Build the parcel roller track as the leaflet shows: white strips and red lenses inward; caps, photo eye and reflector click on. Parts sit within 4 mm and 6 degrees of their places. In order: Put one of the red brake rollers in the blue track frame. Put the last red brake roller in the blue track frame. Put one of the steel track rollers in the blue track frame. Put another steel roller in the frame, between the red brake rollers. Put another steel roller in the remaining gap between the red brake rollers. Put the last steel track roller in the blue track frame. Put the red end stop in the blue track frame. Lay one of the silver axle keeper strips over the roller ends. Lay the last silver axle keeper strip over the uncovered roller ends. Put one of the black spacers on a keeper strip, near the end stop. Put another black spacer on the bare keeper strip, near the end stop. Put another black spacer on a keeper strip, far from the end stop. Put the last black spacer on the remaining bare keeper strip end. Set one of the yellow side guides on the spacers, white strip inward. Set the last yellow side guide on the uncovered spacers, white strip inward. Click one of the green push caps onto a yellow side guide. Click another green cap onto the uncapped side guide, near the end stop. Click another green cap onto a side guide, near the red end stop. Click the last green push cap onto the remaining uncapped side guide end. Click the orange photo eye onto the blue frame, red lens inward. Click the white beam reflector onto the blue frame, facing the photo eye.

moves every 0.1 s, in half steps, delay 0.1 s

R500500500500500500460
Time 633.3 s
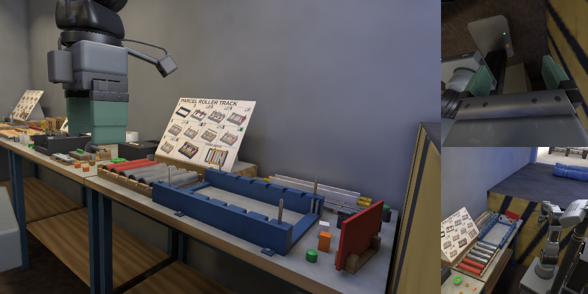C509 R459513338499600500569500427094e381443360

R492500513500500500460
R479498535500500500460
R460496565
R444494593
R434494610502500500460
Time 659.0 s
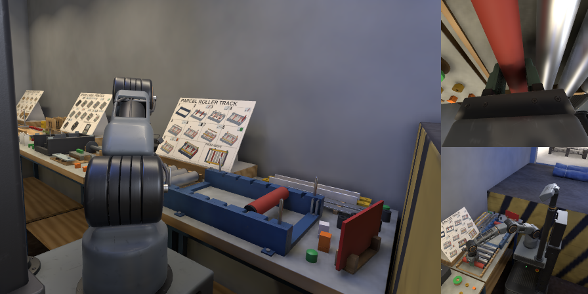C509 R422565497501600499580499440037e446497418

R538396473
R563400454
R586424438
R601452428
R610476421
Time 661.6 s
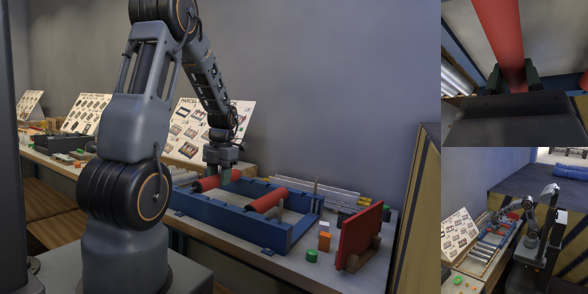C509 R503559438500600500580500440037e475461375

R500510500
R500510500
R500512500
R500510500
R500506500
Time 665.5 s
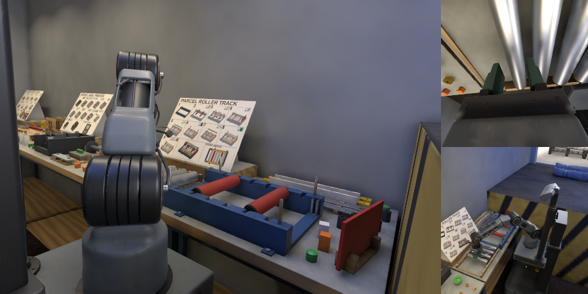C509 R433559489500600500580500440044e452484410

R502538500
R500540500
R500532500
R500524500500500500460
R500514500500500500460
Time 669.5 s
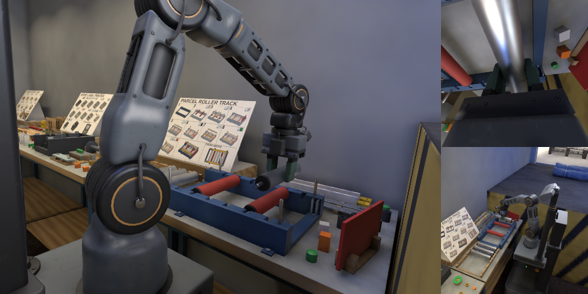C509 R543546408499600501580501440037e481460364

R511550492
R503532496
R500514500
R500504500
hold
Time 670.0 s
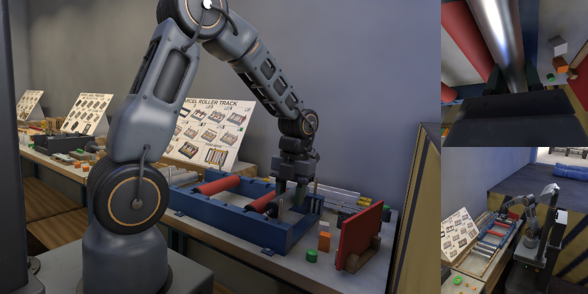C509 R547558405500600500580500440037e487462367

hold
hold
R500504500
R500510502498500502500
R500512502
R500510500
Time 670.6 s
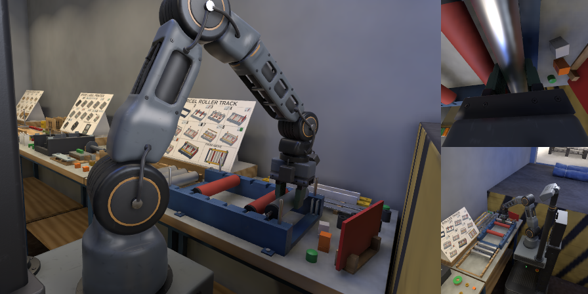C509 R547560405499600499580500440037e488462368

R500510500
R500512500
R500512500
R500512500
hold
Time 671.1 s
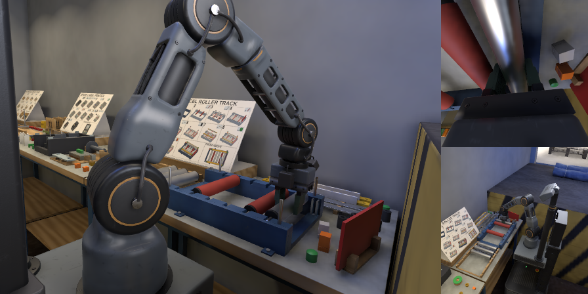C509 R547563405499600499580500440037e490463369

hold
hold
R500502500500500500510
R500502500500500500507
hold
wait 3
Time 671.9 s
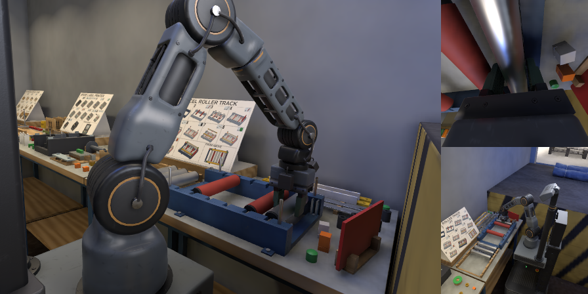C509 R547564405499600499580500440044e491463369

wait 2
R500476500
R496450501
R478438515
R457440532
R428456552
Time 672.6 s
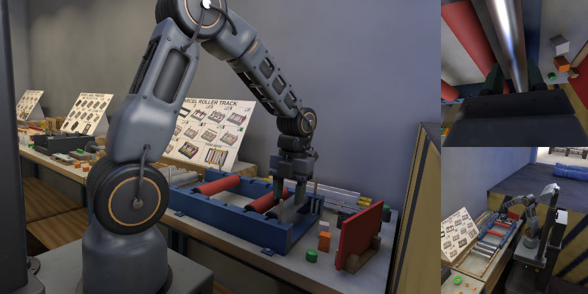C509 R545555406499600499580500440044e486461367

R405478569
R394494576
R394500578
R394504576
R394506578
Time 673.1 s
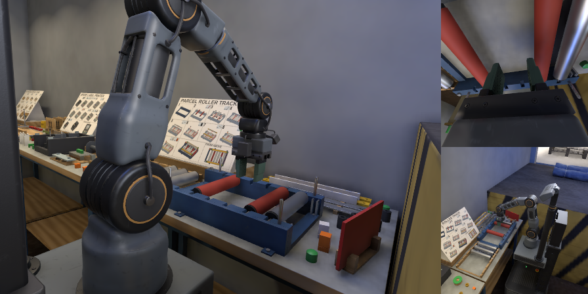C509 R521549424500600499580499440044e475459366

R394508578
R394506578502500500500
R394506576
R392506577
R392508579
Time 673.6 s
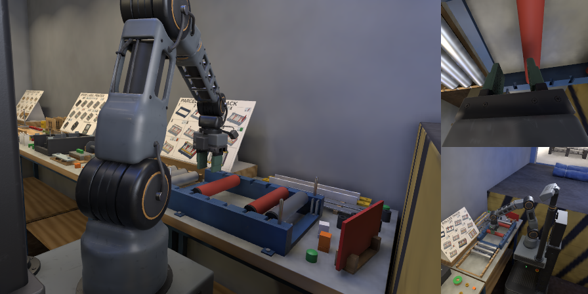C509 R495550443501600499580499440044e471460374

R394508578
R394506576
R394508576
R400512575
R407514570
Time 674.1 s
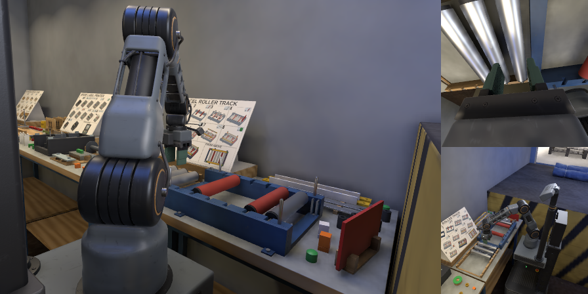C509 R463552466501600499580499440044e464467390

R423518556
R441522542
R468524526
R488522510
R500512502
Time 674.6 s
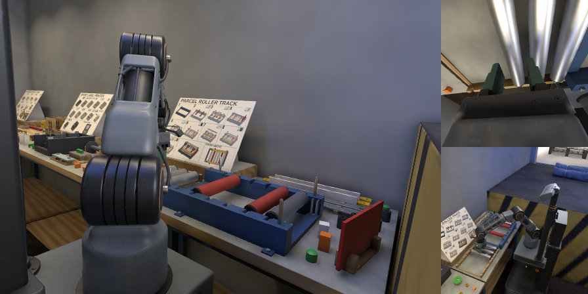C509 R444557480501600499580499440044e457475403

R500504500
hold
hold
R500516500
R500532500
R500540502
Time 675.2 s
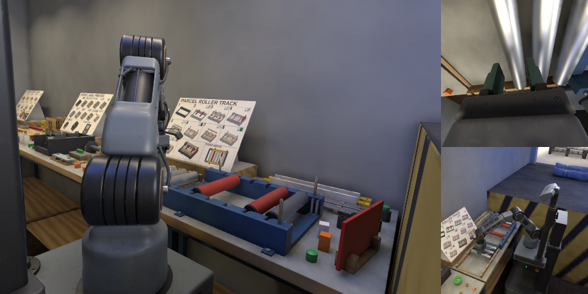C509 R444559480500600500580500440044e457476404

R502538500
R502534500
R500524500502500500460
R500514500500500500460
R500506500500500500460
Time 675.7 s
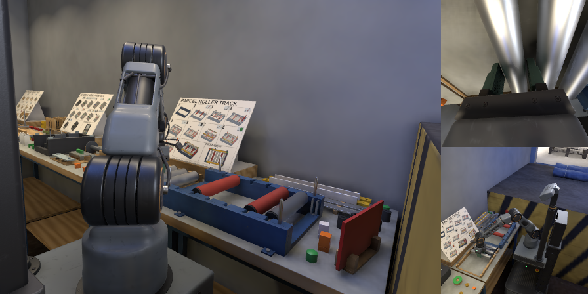C509 R444569480500600500580500440044e456479407

R500504500500500500461
hold
hold
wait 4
R500478500
R500452498
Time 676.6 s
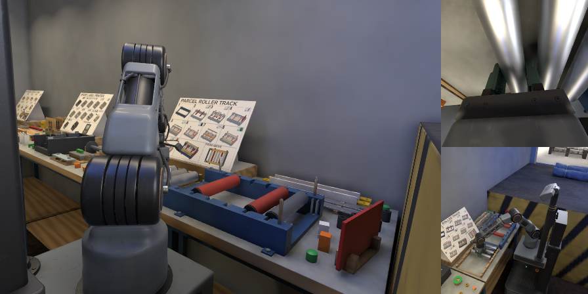C509 R444570480500600500580500440037e456479407

R505424497
R513406492
R536396475
R563400454
R586426438
